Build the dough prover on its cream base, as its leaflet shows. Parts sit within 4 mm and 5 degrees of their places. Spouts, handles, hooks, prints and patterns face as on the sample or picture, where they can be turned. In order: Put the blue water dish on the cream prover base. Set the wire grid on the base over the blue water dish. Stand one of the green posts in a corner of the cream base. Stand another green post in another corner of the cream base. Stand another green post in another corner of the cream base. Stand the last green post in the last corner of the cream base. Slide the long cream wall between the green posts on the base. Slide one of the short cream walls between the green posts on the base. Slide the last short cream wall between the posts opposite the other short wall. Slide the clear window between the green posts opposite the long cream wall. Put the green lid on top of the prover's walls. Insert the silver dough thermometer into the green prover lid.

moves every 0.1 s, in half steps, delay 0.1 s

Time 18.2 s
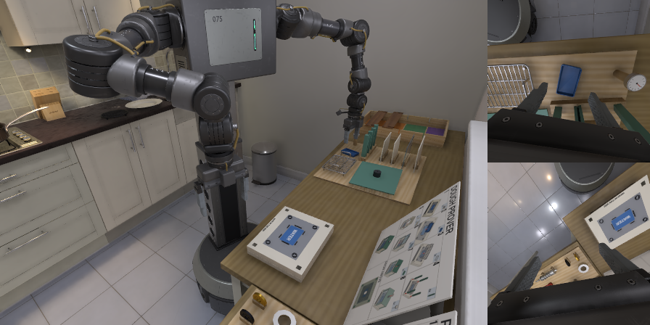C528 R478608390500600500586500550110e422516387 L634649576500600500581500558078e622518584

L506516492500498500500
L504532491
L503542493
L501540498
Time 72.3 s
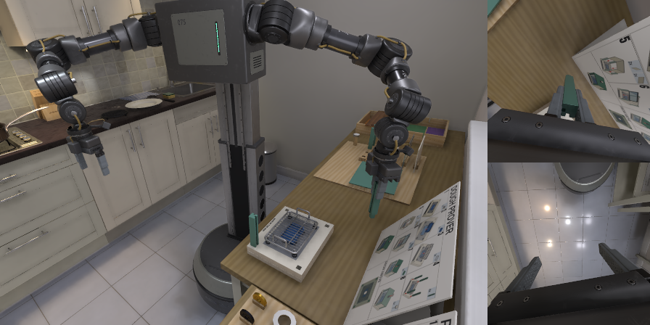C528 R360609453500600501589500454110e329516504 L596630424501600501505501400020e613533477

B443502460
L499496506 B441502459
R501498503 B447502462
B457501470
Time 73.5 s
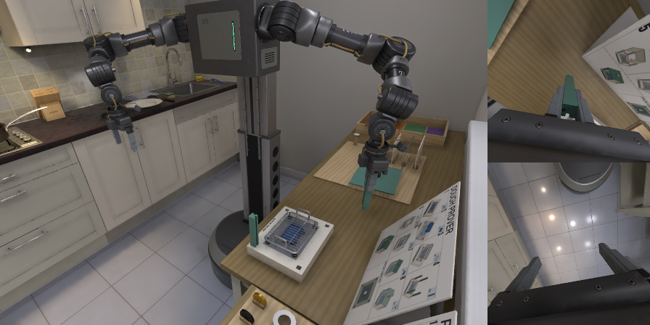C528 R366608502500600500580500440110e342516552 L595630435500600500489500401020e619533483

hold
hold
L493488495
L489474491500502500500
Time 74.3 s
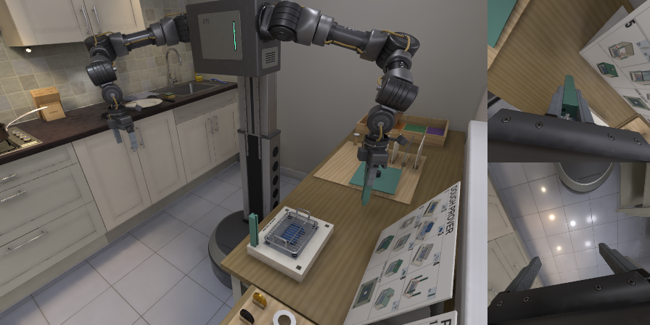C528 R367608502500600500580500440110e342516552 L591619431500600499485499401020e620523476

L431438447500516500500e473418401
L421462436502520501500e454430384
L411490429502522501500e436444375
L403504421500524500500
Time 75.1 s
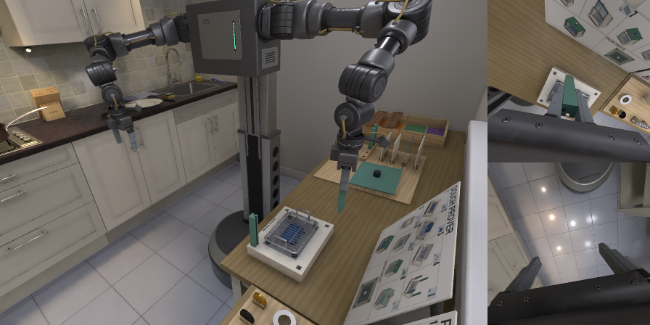C528 R366608502500600500580500440110e342516552 L558611406500600500458500409020e594506435

L403518421497524501500
L409528424498522499500
L417552434498518499500
L429572443500514500500
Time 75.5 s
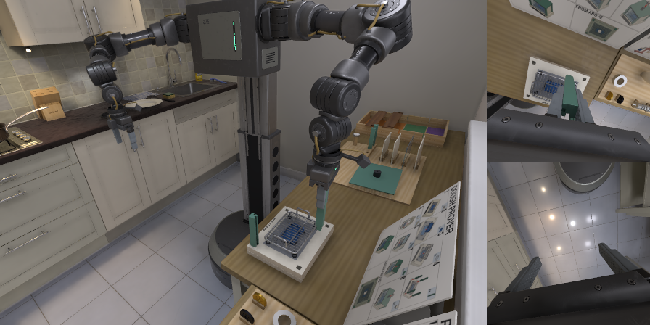C528 R367608502500600500580500440110e342516552 L540616392500600500445500416020e574510422

L444584454500510500500
L457580464498508499500
L475564478
L488542488497502501500
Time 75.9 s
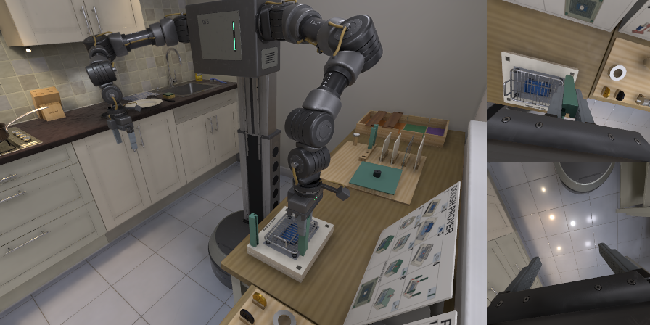C528 R366608502500600500580500440110e342516552 L528631383501600500439501421020e557520418

L497520497
L500506500
L502500501500500500500
hold
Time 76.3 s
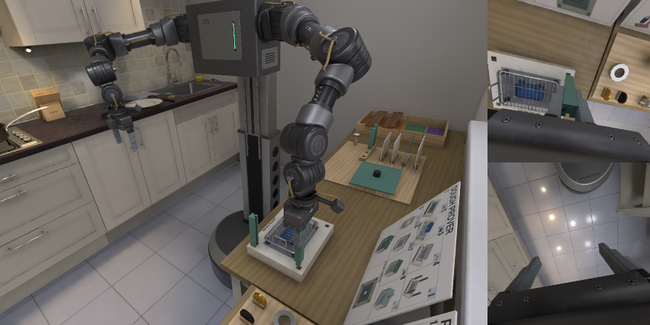C528 R367608502500600500580500440110e342516552 L528635383500600499439500421020e555522418

hold
hold
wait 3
L501506503
L501512503
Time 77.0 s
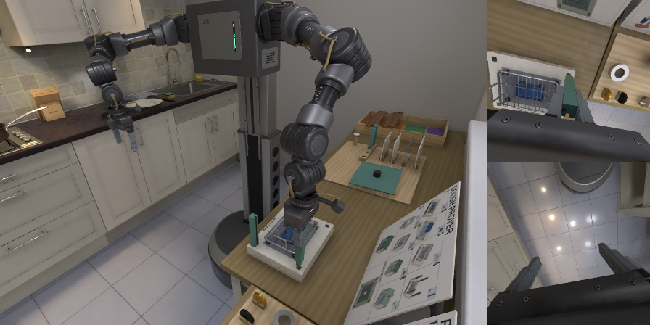C528 R367608502500600500580500440110e342516552 L528635383500600500439500421020e555523418

L501516503e491506501
L500518500e487510499
L500518500e487512499
L499516502e493512501
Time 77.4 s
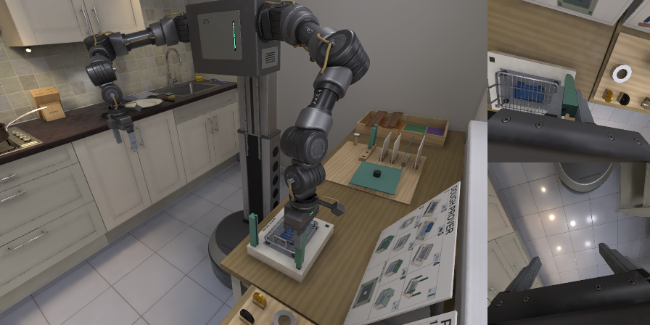C528 R367608502500600500580500440110e342516552 L528639383500600500439500421020e553525418

L499508502e497504501
hold
L502502501
hold
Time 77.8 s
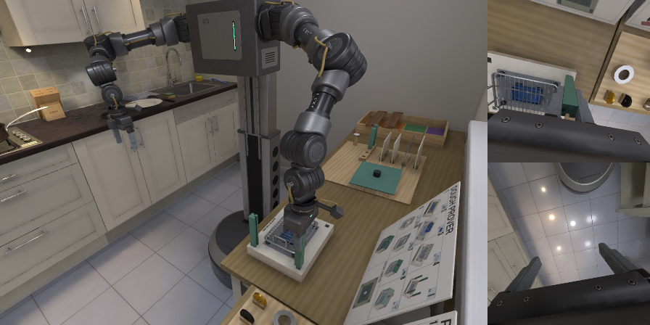C528 R367608502500600500580500440110e342516552 L528640383500600499439500421020e553525418

hold
L500508500
L500516500
L500526500
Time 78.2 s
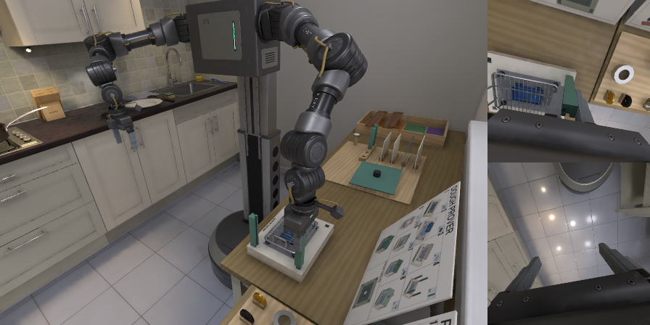C528 R367608502500600500580500440110e342516552 L528641383500600500439500421020e553526418

L500530500
L500530500
L500526500
L502526501
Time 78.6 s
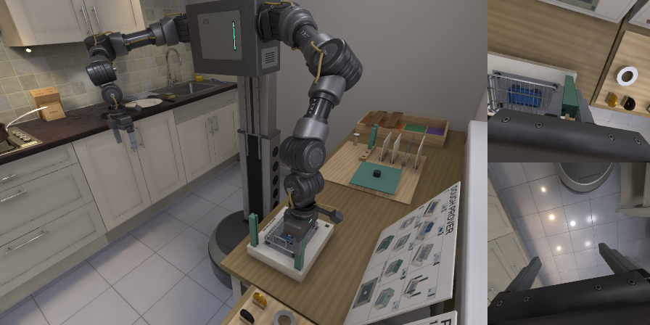C528 R366608503500600500580500440110e342516552 L528644383500600500439500421020e550529418

hold
hold
L502520501
L502512501
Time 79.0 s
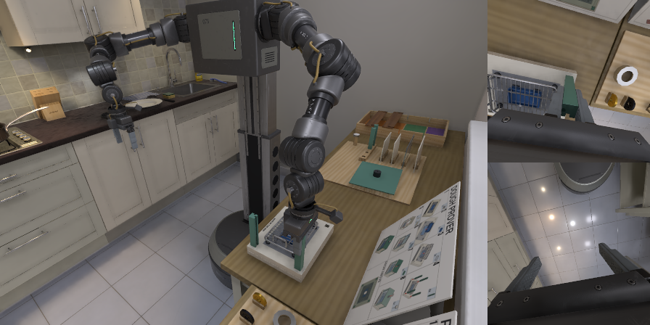C528 R366608503500600500580500440110e342516552 L528644383500600500439500421020e551529418

L502506501
L502502501
hold
hold
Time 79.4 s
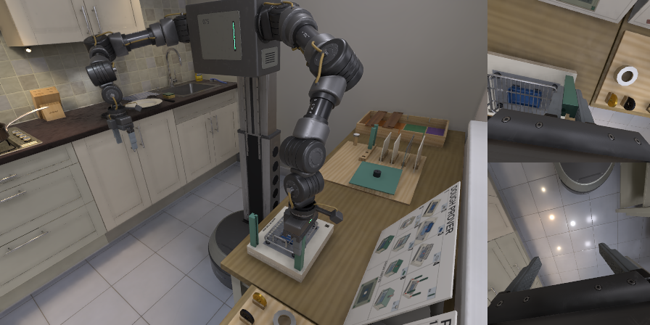C528 R366608502500600500580500440110e342516552 L528644383500600500439500421020e552528418

hold
L500500500500500500515
hold
hold
L500500500
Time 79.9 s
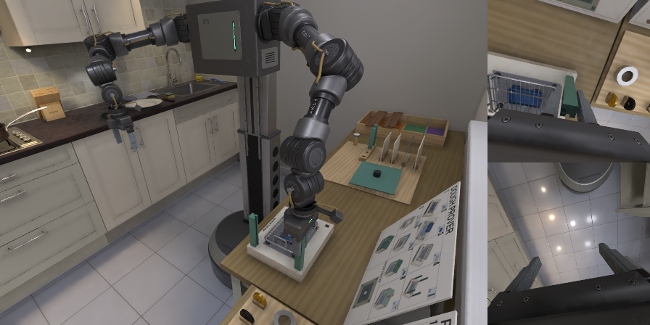C528 R367608502500600500580500440110e342516552 L528644383500600500439500421035e552528418

hold
hold
L500490500
L500476500
L500450500
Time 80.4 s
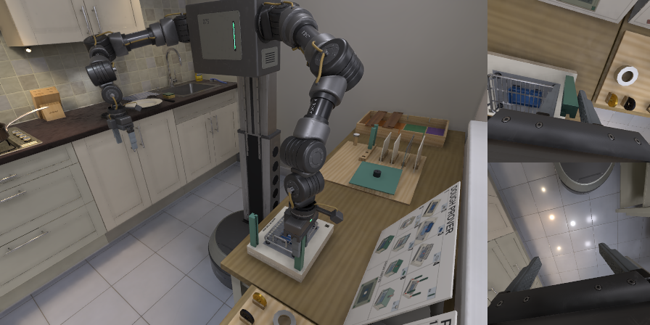C528 R366608502500600500580500440110e342516552 L528643383500600500439500421035e553527418

L501434503500500500505
L510428507
L522440516502504501500
L539464530502508501500e555464513
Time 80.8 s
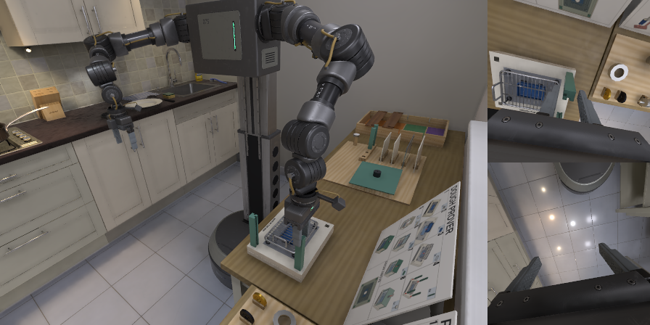C528 R366608502500600500580500440110e342516552 L529631384500600499439500421040e560518418

L556484542502510501500e560474517
L561500546500510500500
L552508540500510500500
L535516526
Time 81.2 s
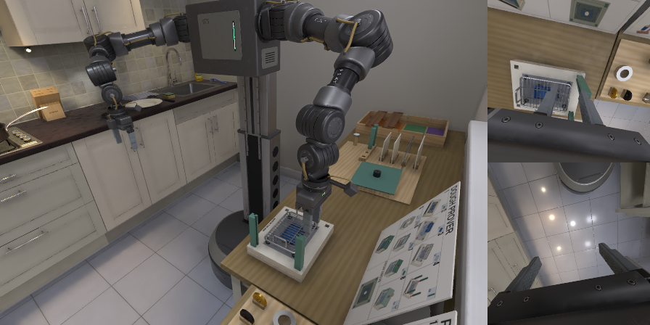C528 R367608502500600500580500440110e342516552 L539628391500600500434500425040e572514422

L518520514500504500500
hold
L500506500
hold
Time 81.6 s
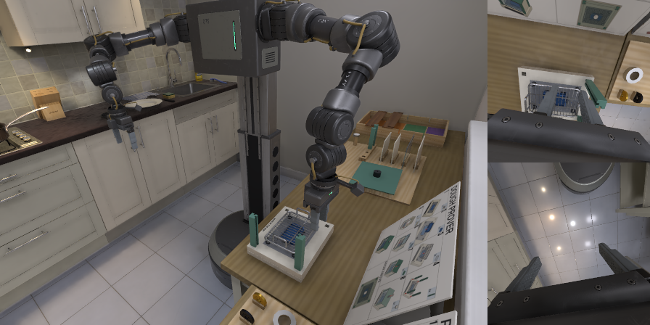C528 R367608502500600500580500440110e342516552 L542631394500600500432500427040e573515423

hold
hold
B500500503
B500500511
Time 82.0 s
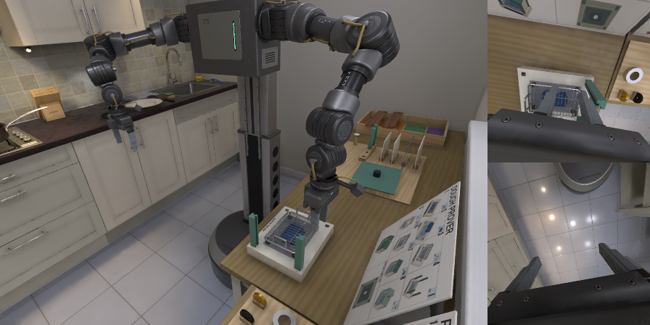C528 R367608502500600500580500440110e342516552 L543631393500600500432500427040e573515423

B500500522
R503500499 B500500535
L504502500 B500500546
R505498498 L506502502 B500500556
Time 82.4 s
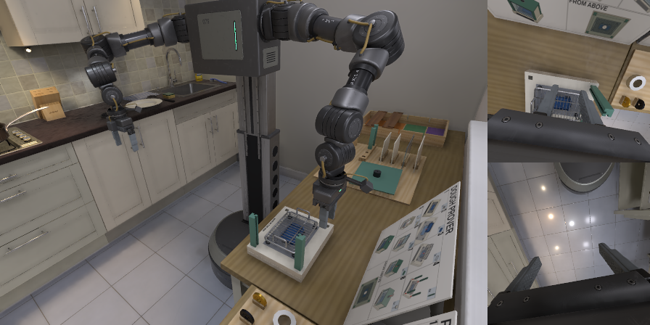C528 R371608493500600500584500446110e344516538 L554631398500600500438500422040e585515431

B500500565
R501498498 B500500571
L502498501 B500500576
B500500579
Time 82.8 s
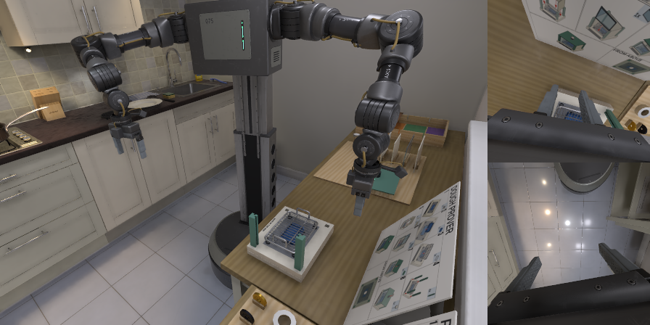C528 R386608471500600500593500463110e351516509 L585631413500600500454500411040e610515452

R502500501 B500500582
B500500583
B500500579
L499500502 B500500576
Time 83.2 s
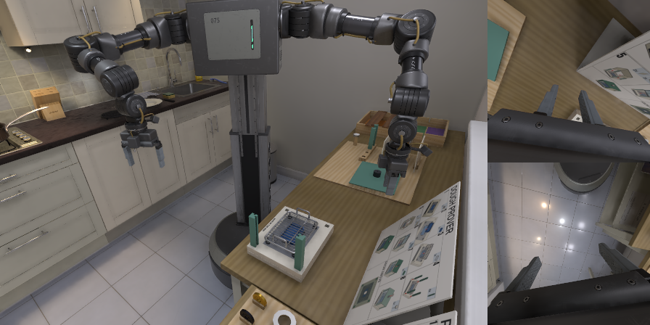C528 R410608449500600500599500485110e367516478 L617631438500600500475500403040e632515482

B500500571
R497500501 B500500563
B500500553
L498498499 B501500543
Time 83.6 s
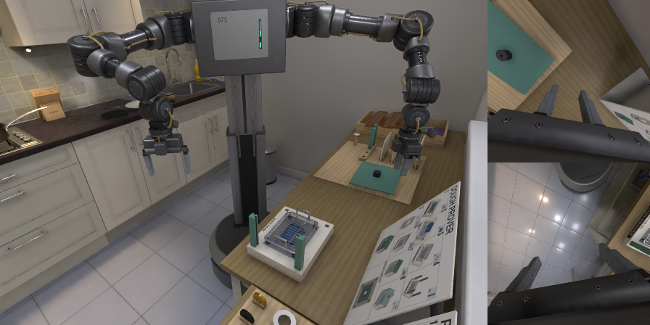C528 R434608435500600500600500505110e385516456 L639631466500600500495500400040e644515510

R496500500 L497498497 B501500532
B500500521
hold
R497500501 L496500498
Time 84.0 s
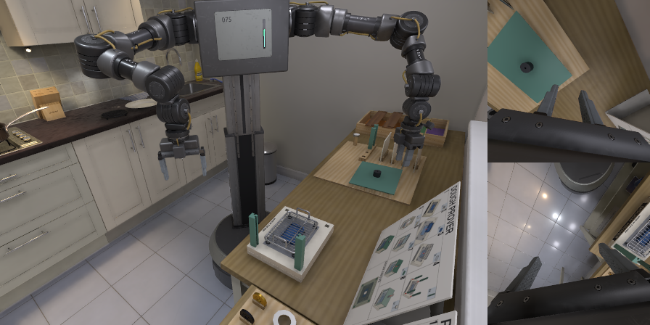C528 R444608431500600500599500513110e392516449 L646631478500600500503500400040e647515520

hold
hold
hold
hold
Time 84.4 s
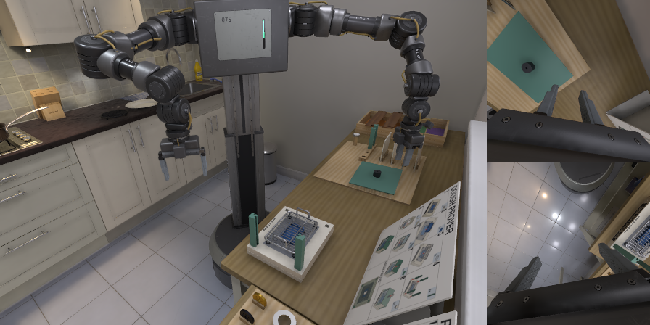C528 R444608431500600500599500513110e392516449 L645631477500600500503500400040e647516519

hold
L500498500
hold
hold
